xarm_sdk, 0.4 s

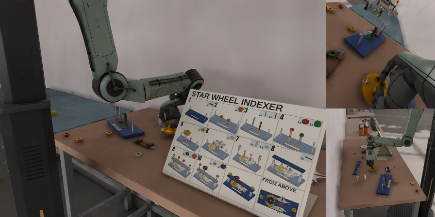R 445 123 44, 0 0 -100, -13 99 0, 8, tips 22 36 129, 26 73 131, 8 54 76, -13 52 67. Base. Camera -125 -821 442, 47 84 -27, 87 -49 -1
arm.set_servo_cartesian([444.8, 123.2, 44.0, -179.8, 0.1, -172.3])
arm.set_gripper_position(61)
arm.move_thumb(22.5, 36.1, 128.7)
arm.move_index(25.5, 72.9, 131.3)
arm.move_middle(8.4, 54.0, 76.2)
arm.move_ring(-13.4, 52.2, 66.9)
base.move(0.0, 0.0, 0.0)

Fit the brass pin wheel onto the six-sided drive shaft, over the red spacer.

arm.set_servo_cartesian([452.1, 167.4, 67.2, -180.1, -0.1, -189.3])
arm.set_gripper_position(0)
arm.move_thumb(23.5, 47.9, 122.8)
arm.move_index(26.5, 57.9, 122.3)
arm.move_middle(8.4, 53.2, 76.7)
arm.move_ring(-13.4, 52.2, 66.8)
base.move(-0.2, 0.0, 0.0)
